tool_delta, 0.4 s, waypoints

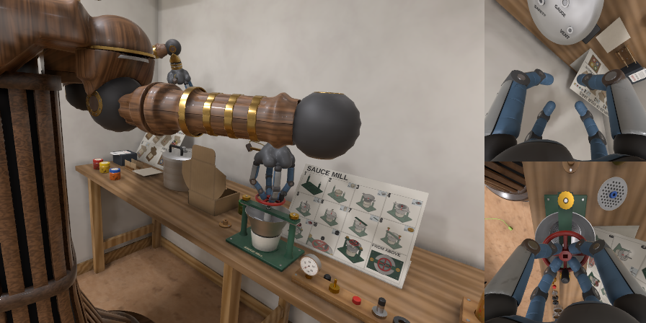R 121 326 850, 0 100 0, 100 0 9, 25, tips 0 -22 178, 23 1 178, 0 23 179, -22 1 178. L -329 75 1564, 13 94 31, -64 32 -70, 69, tips 0 45 179, 45 0 179, 0 -44 179, -44 0 178. Base. Camera 1304, 2 25 97, 100 -8 0

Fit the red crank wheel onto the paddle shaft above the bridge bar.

R502499500500500500485t500511494i483501491m499483491r515501492 L500500500500500500499t500500500i500500500m500500500r500500500
